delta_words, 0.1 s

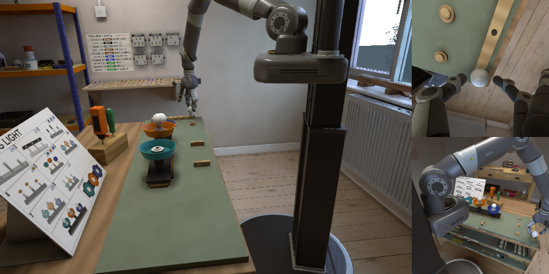R -98 383 1521, 1 100 0, -38 0 92, 58, tips 0 -43 176, 30 125 157, 0 38 178, -30 124 157. Base. Camera 476, -1 35 94, 100 3 0

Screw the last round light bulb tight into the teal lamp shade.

R down 9 near 1 tipaway 0 close 21t500513500i500500500m500489500r500499501 B500500500
